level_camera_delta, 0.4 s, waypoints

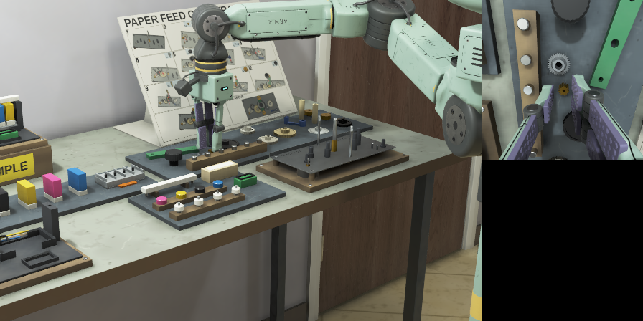R -57 528 1580, 0 100 0, -66 0 75, 22. Base. Camera 570, 0 34 94, 100 -1 0

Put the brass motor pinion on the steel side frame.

R500508500500500500500 B500500500
